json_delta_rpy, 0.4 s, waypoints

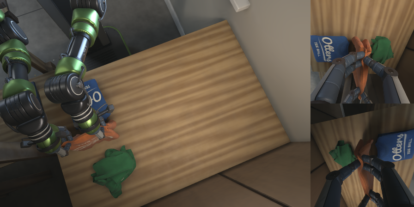R 684 -172 253, 9 0 -100, -99 12 -9, 1, tips 0 -11 145, 12 6 146, -12 6 146. L 684 -44 253, 9 0 -100, 100 -2 9, 0, tips 0 10 144, 12 -2 146, -12 -4 146. Base. Camera 823 110 973, -18 8 -98, 43 90 0

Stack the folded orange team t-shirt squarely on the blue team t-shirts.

{"right": {"position": {"x": -140.9, "y": 0.3, "z": -67.3}, "rotation": {"roll": -0.1, "pitch": -11.7, "yaw": -0.3}, "thumb": {"thumb_x": 0.0, "thumb_y": 22.0, "thumb_z": -11.6}, "index": {"index_x": 0.0, "index_y": -16.8, "index_z": -8.6}, "middle": {"middle_x": 0.0, "middle_y": -17.0, "middle_z": -8.2}}, "left": {"position": {"x": -141.0, "y": 1.4, "z": -66.6}, "rotation": {"roll": 0.1, "pitch": -11.3, "yaw": 0.0}, "thumb": {"thumb_x": 0.0, "thumb_y": -21.4, "thumb_z": -11.8}, "index": {"index_x": 0.0, "index_y": 16.4, "index_z": -8.7}, "middle": {"middle_x": 0.0, "middle_y": 17.2, "middle_z": -9.3}}, "base": {"forward": 0.0, "left": 0.1, "turn_left": 0.0}}
